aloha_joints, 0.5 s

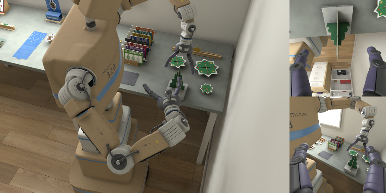R joints 55 37 -34 95 -75 48 130, 329 -89 390, -36 93 -7, 93 36 5, 126, tips 0 -74 146, 0 74 147. L joints 107 40 -120 101 -54 22 -36, 389 220 184, -8 -33 -94, 98 -17 -3, 126, tips 0 75 146, 0 -74 147. Torso joints 513. Base. Camera 400 -906 1293, -11 63 -77, 98 17 0
[1.873, 0.694, -2.088, 1.756, -0.939, 0.388, -0.633, 1.00, 0.000, 0.075, 0.146, 0.000, -0.074, 0.147, 0.951, 0.652, -0.594, 1.662, -1.304, 0.845, 2.269, 1.00, 0.000, -0.074, 0.146, 0.000, 0.074, 0.147, 0.513, 0.000, 0.000, 0.000]

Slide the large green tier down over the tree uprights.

[1.857, 0.832, -2.063, 1.767, -0.918, 0.311, -0.502, 1.00, 0.000, 0.075, 0.146, 0.000, -0.074, 0.146, 0.952, 0.652, -0.594, 1.661, -1.304, 0.845, 2.268, 1.00, 0.000, -0.074, 0.146, 0.000, 0.074, 0.147, 0.513, 0.000, 0.000, 0.000]
